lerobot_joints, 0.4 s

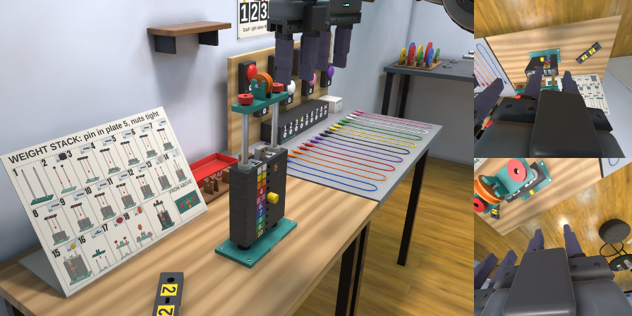R joints -14 22 -50 130 9 -104 62, 201 -70 424, 0 0 -100, -31 -95 0, 42. L joints -29 0 -23 129 -45 -106 -134, 201 70 423, 0 0 -100, 31 95 0, 42. Torso joints 771. Base. Camera -142 702 577, 55 -74 -40, -80 -59 0
{"right_j1.pos": -14.5, "right_j2.pos": 21.9, "right_j3.pos": -50.1, "right_j4.pos": 129.8, "right_j5.pos": 9.3, "right_j6.pos": -104.0, "right_j7.pos": 62.4, "right_grip.pos": 44, "left_j1.pos": -29.1, "left_j2.pos": 0.0, "left_j3.pos": -23.5, "left_j4.pos": 128.8, "left_j5.pos": -44.7, "left_j6.pos": -106.0, "left_j7.pos": -133.7, "left_grip.pos": 45, "t1.pos": 771.2, "forward.pos": 0.0, "left.pos": 0.0, "turn_left.pos": 0.0}

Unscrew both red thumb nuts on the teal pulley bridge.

{"right_j1.pos": -14.6, "right_j2.pos": 22.0, "right_j3.pos": -50.1, "right_j4.pos": 129.9, "right_j5.pos": 9.4, "right_j6.pos": -104.1, "right_j7.pos": 62.4, "right_grip.pos": 44, "left_j1.pos": -29.2, "left_j2.pos": 0.0, "left_j3.pos": -23.5, "left_j4.pos": 128.8, "left_j5.pos": -44.7, "left_j6.pos": -106.0, "left_j7.pos": -133.6, "left_grip.pos": 45, "t1.pos": 771.2, "forward.pos": 90.5, "left.pos": -2.4, "turn_left.pos": -0.2}
